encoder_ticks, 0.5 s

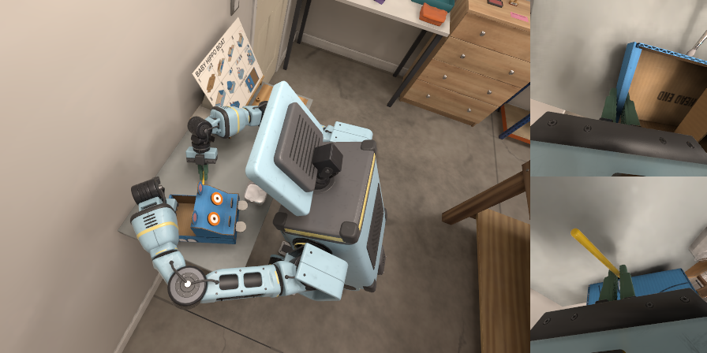R joints 113 15 -70 75 -77 88 -48, 544 15 913, -23 46 -86, -94 -32 9, 7. L joints 131 35 -97 79 -77 93 -27, 583 218 905, -11 -3 -99, -94 -32 11, 9. Torso joints 333. Base. Camera 227 457 1881, 8 -49 -87, -93 -36 12
3333,2223,1251,2902,1173,3052,1506,7,3542,2444,948,2950,1176,3107,1740,9,333,0,0,2048

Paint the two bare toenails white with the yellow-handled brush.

3349,2197,1256,2847,1181,3070,1483,0,3540,2444,950,2944,1179,3108,1740,0,333,0,0,2048
